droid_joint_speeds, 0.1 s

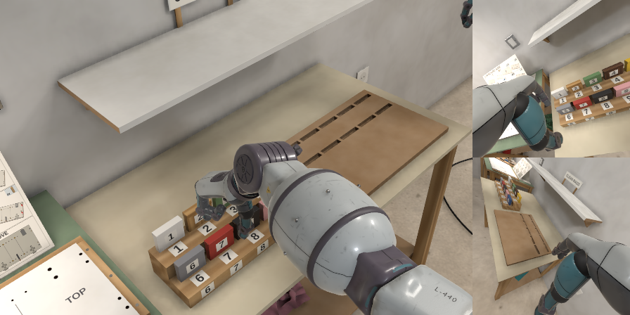R joints 11 62 39 117 88 -87 -20, 508 -531 1081, 0 0 -100, 83 55 1, 119, tips 21 -14 152, 30 130 154, 6 130 155. L joints 103 93 -81 112 71 -55 31, 626 575 1050, 2 1 -100, -99 -11 -2, 46, tips 22 -12 152, 21 -103 153, 9 -55 93. Torso joints 473. Base. Camera 98 1066 1824, 53 -55 -64, -75 -66 -7

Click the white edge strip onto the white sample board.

[0.02, 0.02, 0.01, 0.00, 0.02, 0.00, 0.01, 0.00, 0.000, 0.000, 0.000, 0.000, 0.000, 0.000, 0.000, 0.000, 0.000, 0.32, 0.24, -0.25, 0.25, -0.01, -0.08, 0.08, 0.61, 0.000, 0.000, 0.000, 0.000, 0.000, 0.000, 0.000, 0.000, 0.000, -0.009, 0.000, 0.000, 0.00]
